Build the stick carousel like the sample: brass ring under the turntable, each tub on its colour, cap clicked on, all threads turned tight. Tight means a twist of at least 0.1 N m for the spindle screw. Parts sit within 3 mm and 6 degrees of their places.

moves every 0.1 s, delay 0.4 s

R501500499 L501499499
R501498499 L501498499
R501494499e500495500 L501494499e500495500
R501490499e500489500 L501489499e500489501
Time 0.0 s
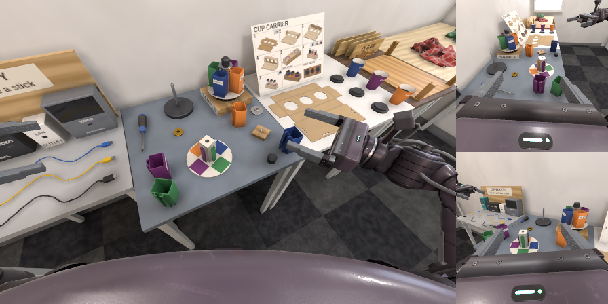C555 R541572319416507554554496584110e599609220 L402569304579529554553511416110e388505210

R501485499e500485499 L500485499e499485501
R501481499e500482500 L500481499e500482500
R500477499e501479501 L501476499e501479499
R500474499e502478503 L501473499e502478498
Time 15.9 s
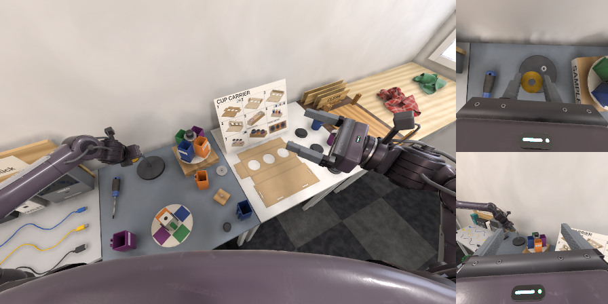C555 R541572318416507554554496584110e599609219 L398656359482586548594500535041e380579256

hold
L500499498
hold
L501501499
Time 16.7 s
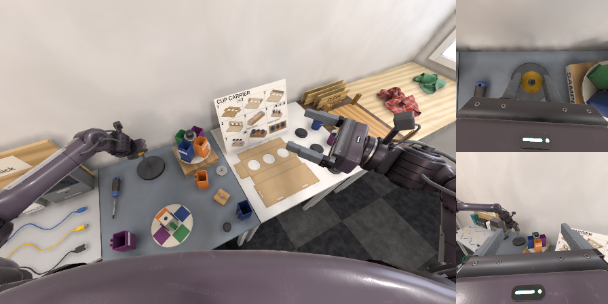C555 R541572318416507554554496584110e599609219 L399659364483586549594500533041e383582260

L500505499
L500503499
hold
hold
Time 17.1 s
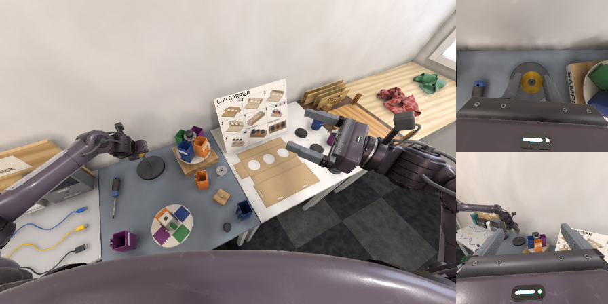C555 R541572318416507554554496584110e599609219 L399661364483586548594500533041e384582260

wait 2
L500509499
L500521499
L500527499
L500527499
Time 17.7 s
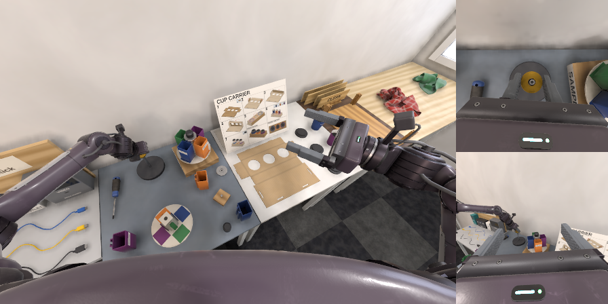C555 R541572318416507554554496584110e599609219 L399662364483586549594500533041e384583260

L500528499
L500528498
L500527498
L500525499
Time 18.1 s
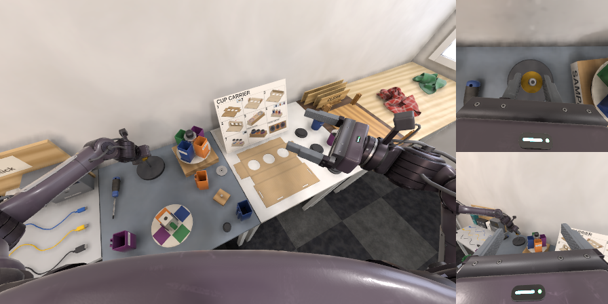C555 R541572318416507554554496584110e599609219 L399672364483586548594500533041e387587261

L500519499
L500512498500500500516
L500505498
hold
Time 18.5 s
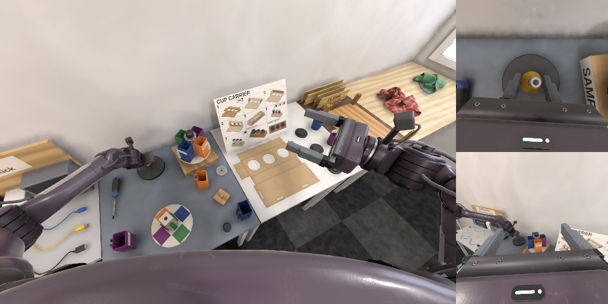C555 R541572318416507554554496584110e598609219 L399683364483586549594500533041e390590263

hold
L500500499
hold
hold
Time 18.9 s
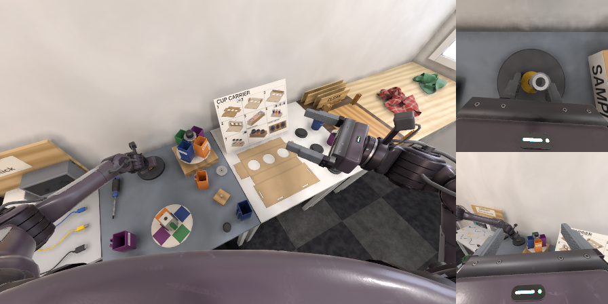C555 R541572318416507554554496584110e598609218 L399689364483586548594500533041e393593264

hold
L503488492
L507476484500499500500
L512468473500497500503
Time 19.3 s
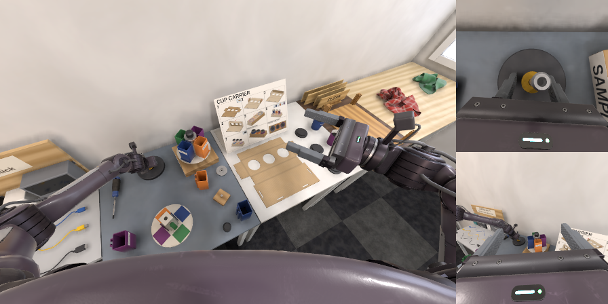C555 R541572318416507554554496584110e598609219 L399689364483586548594500533057e393593264

L518467464499494499507
L524471456498491499500
L528477452497489499511
L531481450497488499500
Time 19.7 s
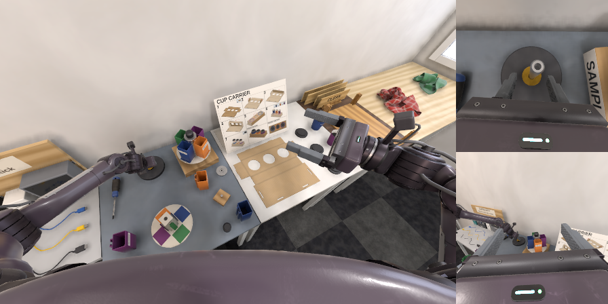C555 R541572318416507554554496584110e599609218 L401683359482586548594500534057e389590260

L531484449497487499504
L531488447497487498500e505509493
L530491450497488498505e509516496
L520494465498491499500e510516498
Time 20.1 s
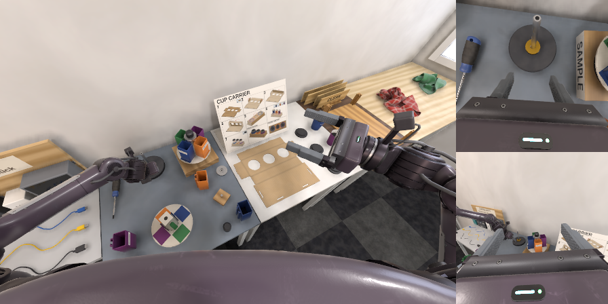C555 R541572318416507554554496584110e599609219 L412671340477588543588500547068e382585251

L510497482499495500500
L506500490499497500500
L506501490499498499500
L506500490499498499500
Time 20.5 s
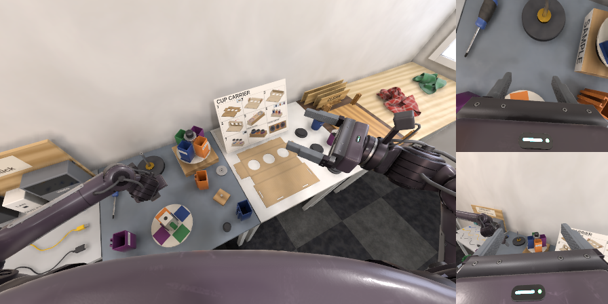C555 R541572318416507554554496584110e598609219 L425665318472590535578500563077e383589247

L505499489499497500500
L505499489
L506499490500498500500
L506499491500498499500
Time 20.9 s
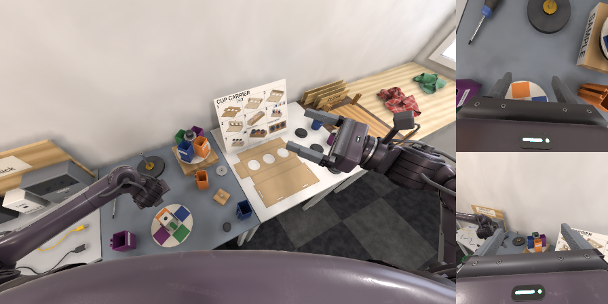C555 R541572318416507554554496584110e599609219 L428666314472590533576500565077e385591246

L512499493e502497517
L510499491499499499500e495479537
L505499489499497500503e491468545
L503500486499496500500e496467542
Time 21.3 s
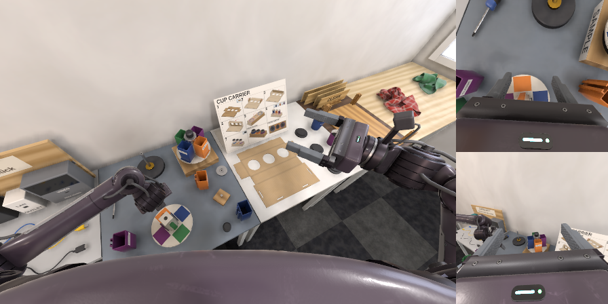C555 R541572318416507554554496584110e598609219 L431665309471591532573499568077e387595246

L505500484499496500500e503471540
L506501483499496500500e506475537
L507500484499496499500e511479532
L508500484499497499500e513482529
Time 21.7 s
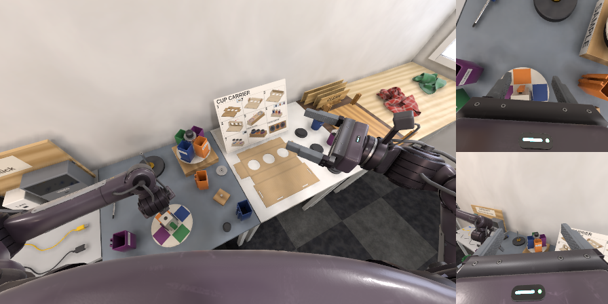C555 R541572319416507554554496584110e598609219 L434665306471591530571499570077e386588258

L508500485499497500500e516486528
L510501483499496500500e520488530
L512501479499495499500e525489530
L508501484499496500503e518492522
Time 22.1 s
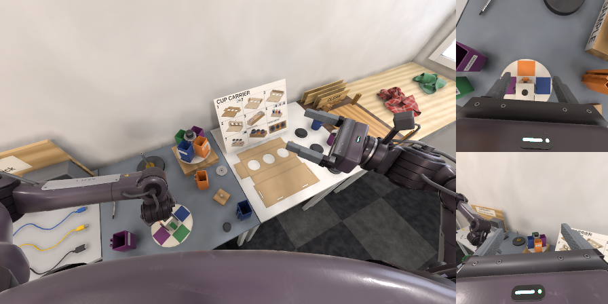C555 R541572318416507554554496584110e598609219 L437665299470591528567499574080e388576274

L503500493e508497509
Le501499502
hold
L499500499500500500503
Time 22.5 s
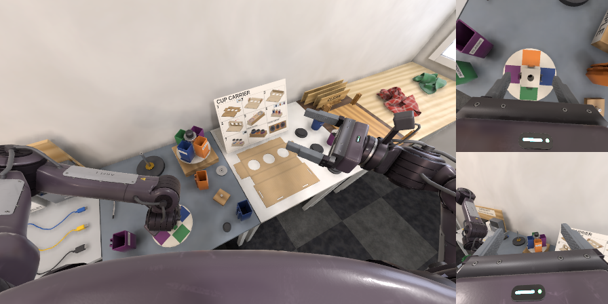C555 R541572318416507554554496584110e598609219 L441666292470592525563500578080e397570286

hold
hold
L500510500500501499500e501498501
L498521502e503498503
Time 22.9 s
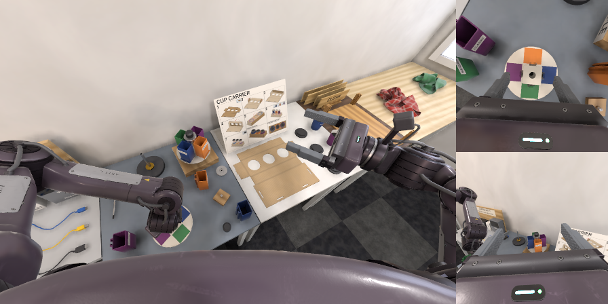C555 R541572318416507554554496584110e598609219 L441666291469592524562500578083e399570289

L496524503500501500497e502502501
L496523503500500500489e500506498
L497519501e500507497
L498514500e500504499
L499506500
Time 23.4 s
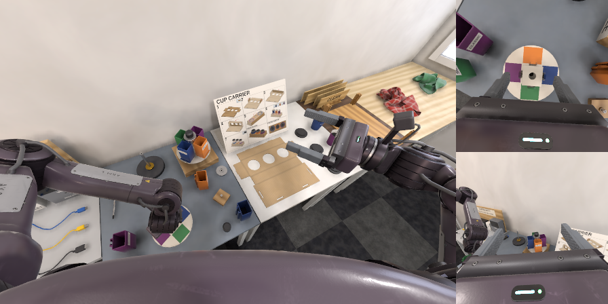C555 R541572318416507554554496584110e598609219 L441671292470592524563500578083e400569290

hold
hold
L500500499500500500472
hold
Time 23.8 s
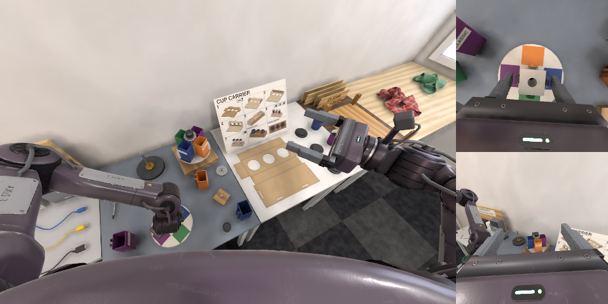C555 R541572318416507554554496584110e598609219 L440679293469592524563500578072e400572289

hold
hold
L499499499
hold
hold
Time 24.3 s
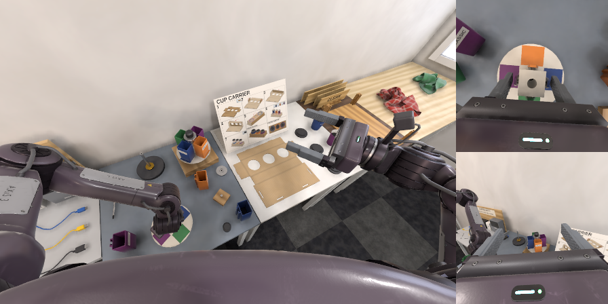C555 R541572318416507554554496584110e598609219 L440680293469592524563500578066e400572289

hold
L500486500
L499472502
L494462510
L488458518500501500500
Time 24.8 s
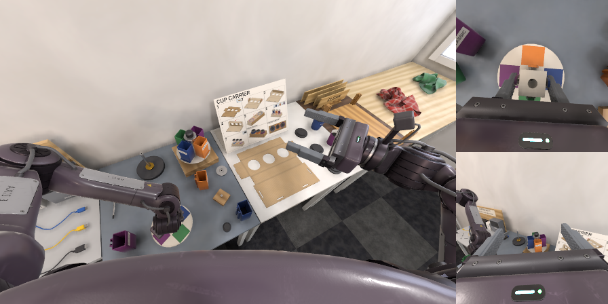C555 R541572318416507554554496584110e598609219 L440680293469592524563500578057e400572289

L482460530500502500500
L477465538501502500500e477469483
L475469543501502500500e479473482
L474470545500502500500e483479482
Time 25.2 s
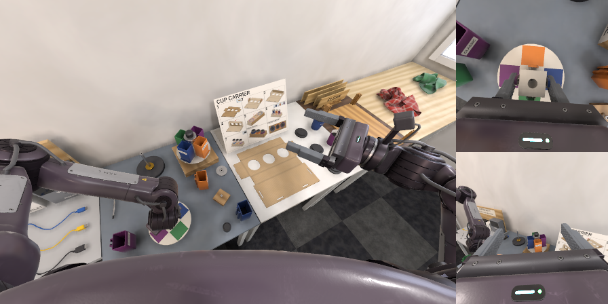C555 R541572318416507554554496584110e598609219 L438667296470592524563500578057e394563287

L473473545500502500500e487483485
L473476546501502500500e492487489
L472480548e496491496
L472484549501502501500e501493503
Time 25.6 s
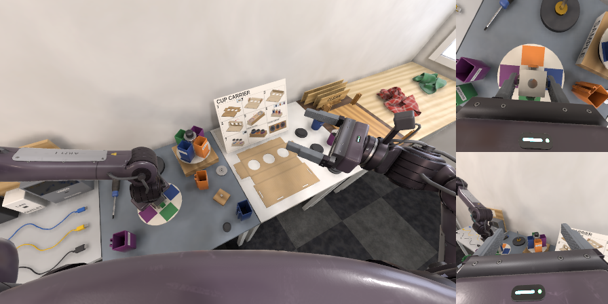C555 R541572318416507554554496584110e598609219 L429654311471592525565500576057e387554281

L471488549e505496505
L472492550501502500500e508496510
L473497547501502500500
L475501542501502500500
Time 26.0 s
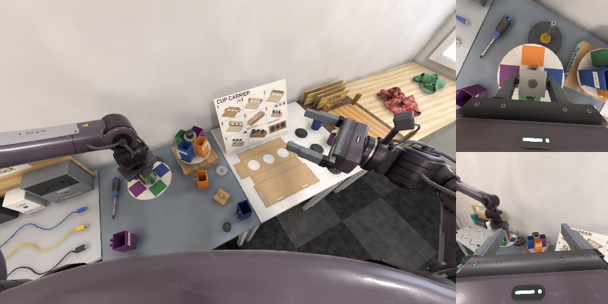C555 R541572318416507554554496584110e598609219 L417644332472592526567500574057e383548276

L483507529
L491511516
L497507506
L499501500
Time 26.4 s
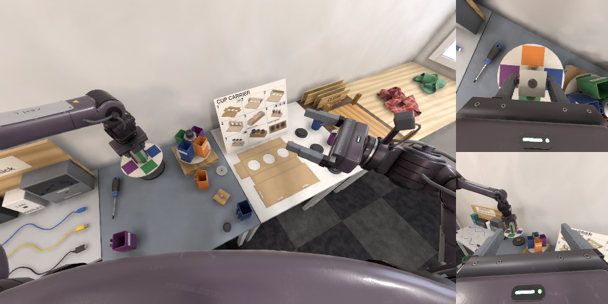C555 R541572318416507554554496584110e599609218 L403641356472592527569500572057e387547281

hold
hold
hold
L501499499500501500500
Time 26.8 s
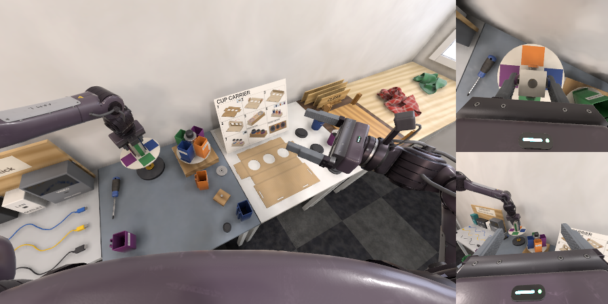C555 R541572318416507554554496584110e599609218 L399645363472592528570500571057e389548283

hold
L501500497499500501500
L501502497
L501503498
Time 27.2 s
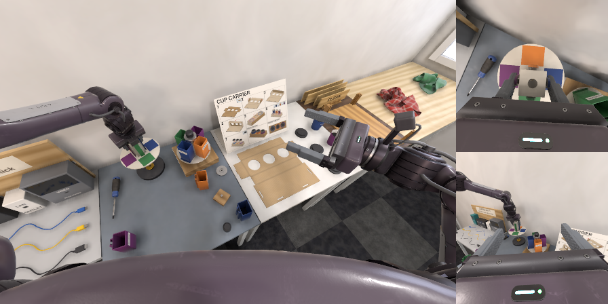C555 R541572318416507554554496584110e598609218 L399645363472592528570499571057e389548283

L500504498
L500504499
L500503499
L500501498
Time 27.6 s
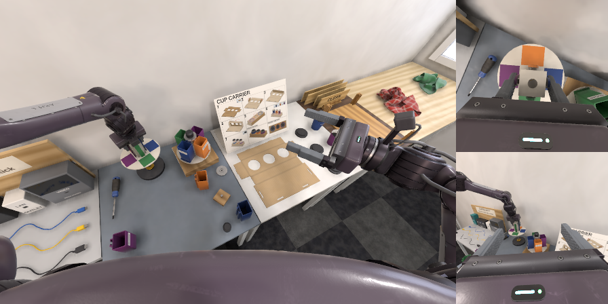C555 R541572318416507554554496584110e599609218 L399646363472592527570501571057e390549284

hold
hold
hold
hold
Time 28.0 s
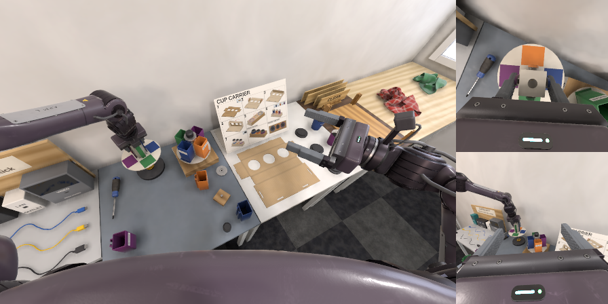C555 R541572318416507554554496584110e599609218 L399648363472592527570501571057e390550284

L501511499
L501525499
L500532499
L500532499
L500532498
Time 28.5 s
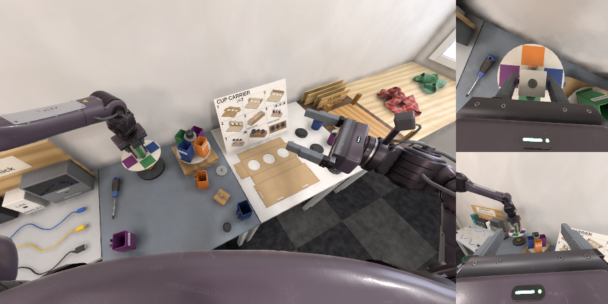C555 R541572318416507554554496584110e598609218 L399650363472592527570501571057e390551285

L501530498
L501524498e512512508
L500516498500500500516
L500507499
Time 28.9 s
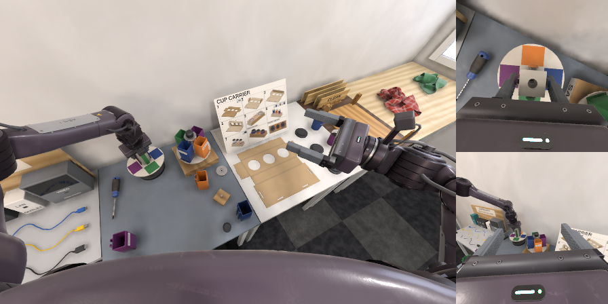C555 R541572318416507554554496584110e599609218 L399663363472592527570501571057e393556286

hold
hold
hold
hold
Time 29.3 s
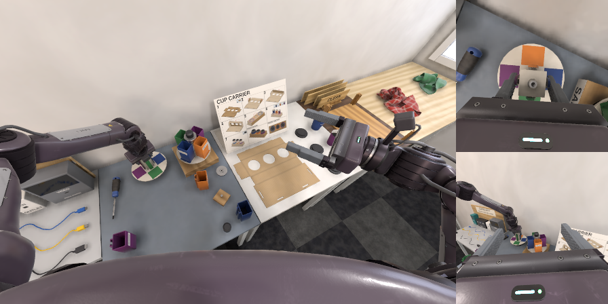C555 R541572318416507554554496584110e598609218 L399673362472592527570501571057e397562289

hold
hold
hold
L502485498
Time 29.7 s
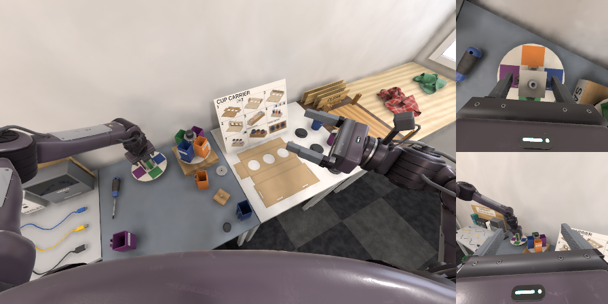C555 R541572318416507554554496584110e598609218 L399674363472592527570501571073e397562289

L504471496
L506460494500501500500
L510458491500503500500
L526469485500511500500
L543484479500520500500
L553496475500526500500e494493495
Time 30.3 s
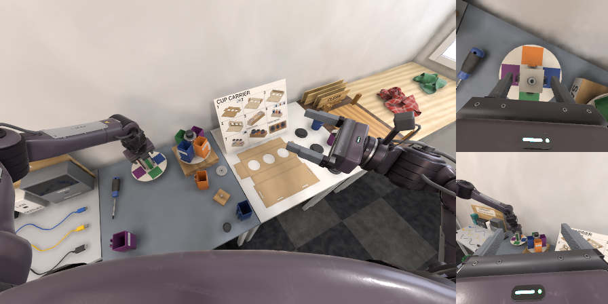C555 R541572318416507554554496584110e598609218 L400668362472592527570500571073e395559287

L556502473500528500503e498495499
L557505471500528500500
L558504472500528500500
L558503472500528500500
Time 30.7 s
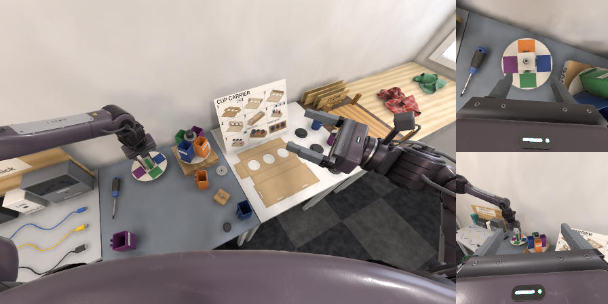C555 R541572318416507554554496584110e598609218 L411655356477592532581500558073e388552283

L557502471500528499504
L557501470500528499500e511500512
L557501470500528499500e515499516
L557502470500528499500
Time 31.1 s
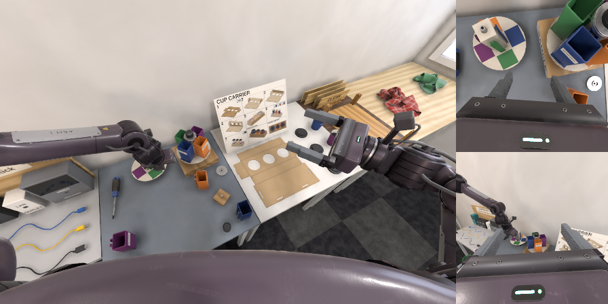C555 R541572318416507554554496584110e598609219 L436656344492592538598501519073e388551283

L557504470500528499500
L557506470500528499500
L556508470501528499503e530507521
L555510469500528499500
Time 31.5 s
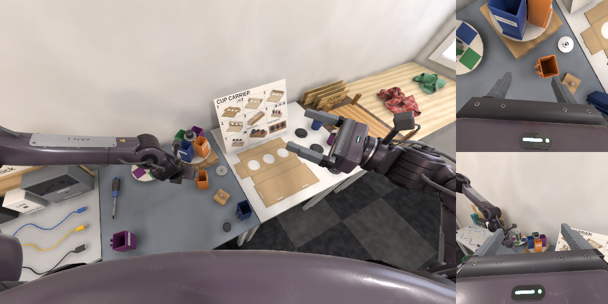C555 R541572318416507554554496584110e598609219 L462657332509592538597500476077e393552288

L554512469500528500500
L552513471500527500500
L547513472500525499500
L536510478500519499500
